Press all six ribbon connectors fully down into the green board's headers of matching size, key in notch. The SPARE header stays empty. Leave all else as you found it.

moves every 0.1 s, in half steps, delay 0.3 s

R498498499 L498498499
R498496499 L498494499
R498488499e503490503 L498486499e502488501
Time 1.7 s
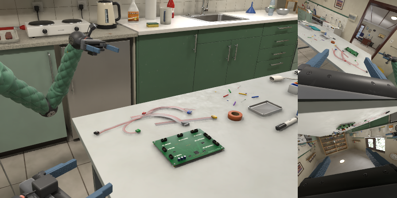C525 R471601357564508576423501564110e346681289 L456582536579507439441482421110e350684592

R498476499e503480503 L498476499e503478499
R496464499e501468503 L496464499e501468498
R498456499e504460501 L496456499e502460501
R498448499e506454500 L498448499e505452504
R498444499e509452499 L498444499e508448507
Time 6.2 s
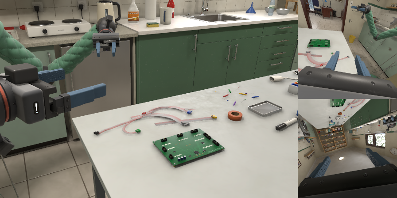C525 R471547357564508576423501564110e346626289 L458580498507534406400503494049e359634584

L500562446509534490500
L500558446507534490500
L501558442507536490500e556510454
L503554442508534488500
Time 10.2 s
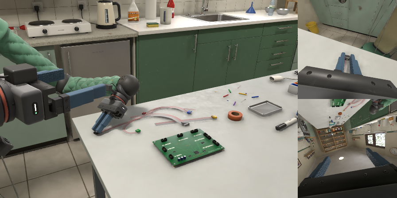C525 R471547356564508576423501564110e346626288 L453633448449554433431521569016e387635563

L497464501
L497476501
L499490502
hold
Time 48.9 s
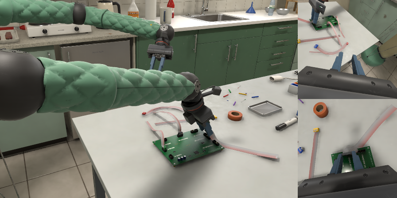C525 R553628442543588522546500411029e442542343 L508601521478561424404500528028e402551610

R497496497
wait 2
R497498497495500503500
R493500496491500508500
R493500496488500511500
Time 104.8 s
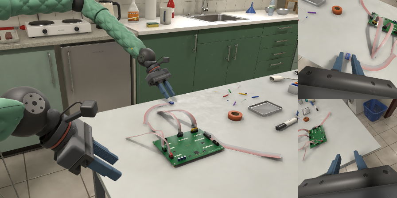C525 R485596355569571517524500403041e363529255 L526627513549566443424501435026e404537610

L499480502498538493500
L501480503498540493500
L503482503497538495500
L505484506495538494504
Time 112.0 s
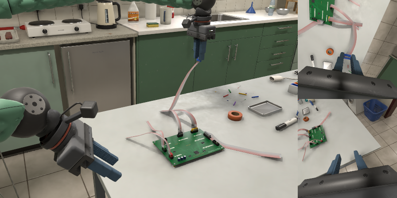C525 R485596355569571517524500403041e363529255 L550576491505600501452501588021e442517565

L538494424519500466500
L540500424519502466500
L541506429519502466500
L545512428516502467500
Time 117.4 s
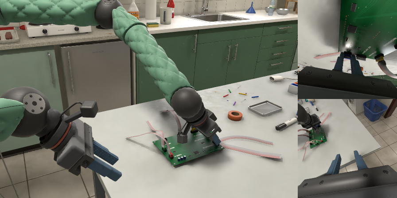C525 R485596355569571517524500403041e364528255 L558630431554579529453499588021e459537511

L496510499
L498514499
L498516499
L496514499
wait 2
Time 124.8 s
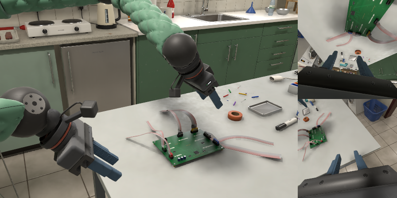C525 R485596355569571517524500403041e363528255 L550591427553580528454500589060e458514518

hold
hold
hold
hold
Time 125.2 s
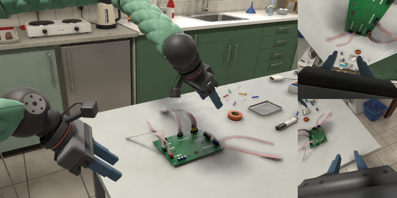C525 R485596355569571517524500403041e363528255 L550591427553580528454500589060e458514518

hold
hold
hold
hold
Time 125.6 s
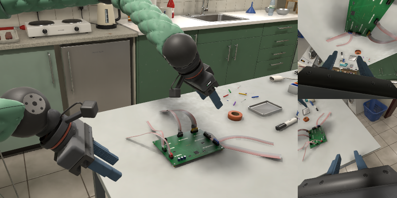C525 R485596355569571517524500403041e363528255 L550591427553580528454500589060e458514518

done
